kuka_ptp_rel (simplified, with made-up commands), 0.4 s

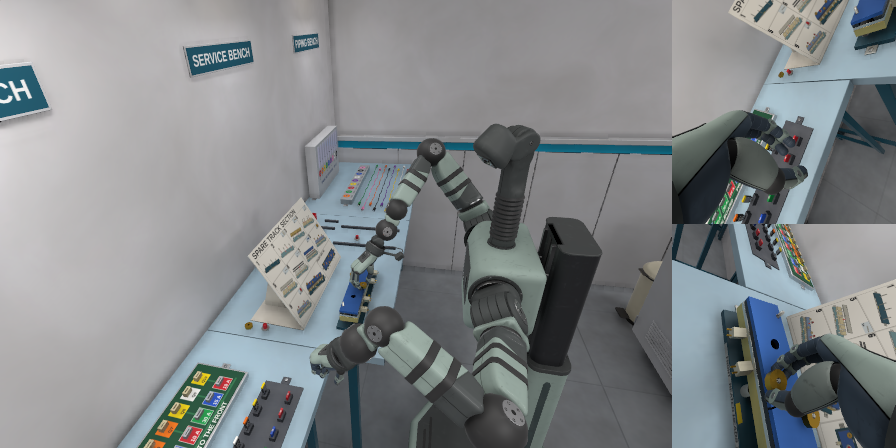R joints 146 19 36 127 17 5 -30, 439 -47 83, -1 0 -100, 77 63 0, 16, tips 8 25 104, 20 53 105, 5 53 105, -8 36 47. L joints 146 84 63 112 78 -14 -83, 428 373 152, 0 0 -100, -90 43 0, 24, tips 13 -21 104, 19 -57 105, 5 -57 105, -8 -34 55. Torso joints 671. Base. Camera 234 893 842, 26 -84 -48, -96 -26 -6

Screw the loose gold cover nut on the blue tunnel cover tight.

R: PTP_REL {A1 3.43, A2 -12.73, A3 4.78, A4 1.04, A5 14.35, A6 2.28, A7 37.08}
R: GRIP(0.8)
R: SET_thumb({thumb_x 3.3, thumb_y 1.3, thumb_z -0.4})
L: PTP_REL {A1 0.01, A2 -0.08, A3 0.02, A4 0.11, A5 -0.01, A6 0.02, A7 0.17}
L: GRIP(23.9)
